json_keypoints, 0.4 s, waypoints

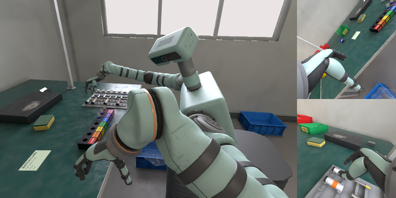R 773 -206 74, -5 58 -81, 99 15 4, 14, tips 13 21 104, 13 58 106, 5 36 62. L 355 434 194, 0 0 -100, -100 0 0, 81, tips 13 10 103, 18 -89 104, 3 -90 105. Base. Camera 224 648 494, 17 -88 -44, -98 -19 1
{"right": {"points": [779.1, -276.6, 170.8, 755.9, -208.9, 73.0, 789.4, -204.0, 74.3], "thumb": [13.2, 20.5, 104.3], "index": [12.9, 57.9, 105.5], "middle": [5.5, 36.1, 61.7]}, "left": {"points": [355.5, 433.8, 313.8, 305.0, 433.6, 193.9, 405.6, 433.5, 193.8], "thumb": [12.7, 10.3, 103.3], "index": [17.8, -89.0, 104.3], "middle": [3.4, -89.5, 105.2]}, "base": [0.0, 0.0, 0.000]}

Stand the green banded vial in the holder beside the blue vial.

{"right": {"points": [788.1, -289.8, 147.1, 765.0, -214.6, 55.0, 798.7, -211.5, 55.2], "thumb": [13.5, 21.0, 104.3], "index": [12.9, 57.8, 105.5], "middle": [5.4, 36.2, 61.9]}, "left": {"points": [354.9, 434.3, 313.7, 304.5, 434.2, 193.7, 405.1, 434.1, 193.6]}, "base": [0.9, 0.1, -0.001]}
